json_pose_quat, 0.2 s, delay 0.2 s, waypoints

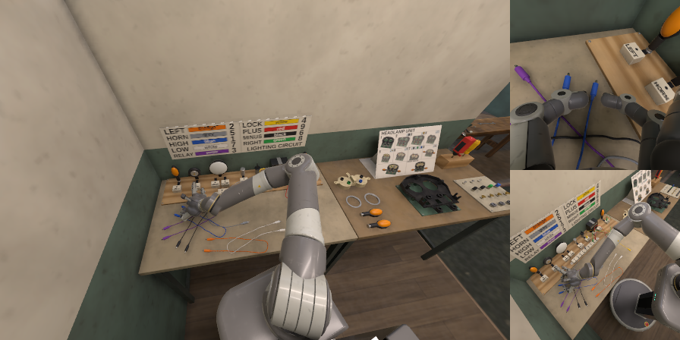R 687 222 45, 63 49 -60, 71 -68 19, 17, tips 0 -21 158, 30 124 157, 0 19 160, -30 124 157. Base. Camera 14 123 893, 64 -29 -71, -41 -91 0
{"arm": {"position": [0.687, 0.222, 0.045], "rotation": [0.095, -0.806, -0.388, -0.436], "gripper": 0.017, "thumb": [0.000, -0.021, 0.158], "index": [0.030, 0.124, 0.157], "middle": [0.000, 0.019, 0.160], "ring": [-0.030, 0.124, 0.157]}, "base": [0.000, 0.000, 0.000]}

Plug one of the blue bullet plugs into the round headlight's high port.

{"arm": {"position": [0.688, 0.223, 0.043], "rotation": [0.096, -0.805, -0.387, -0.440], "index": [0.030, 0.123, 0.158]}}
